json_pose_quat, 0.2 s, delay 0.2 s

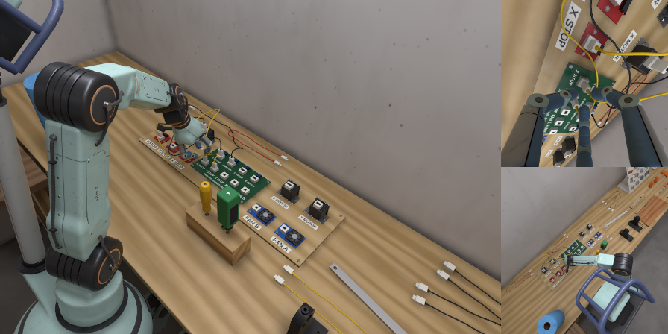R 421 151 947, 36 -3 -93, 93 -2 36, 26, tips 0 -21 146, 18 10 146, -18 10 147. Base. Camera -105 -528 1679, 55 47 -69, 68 -73 4
{"arm": {"position": [0.421, 0.151, 0.947], "rotation": [0.140, 0.703, 0.687, 0.118], "gripper": 0.026, "thumb": [0.000, -0.021, 0.146], "index": [0.018, 0.010, 0.146], "middle": [-0.018, 0.010, 0.147]}, "base": [0.000, 0.000, 0.000]}

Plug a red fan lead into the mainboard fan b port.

{"arm": {"position": [0.434, 0.150, 0.983], "rotation": [0.139, 0.704, 0.687, 0.116], "thumb": [0.000, -0.020, 0.146]}}
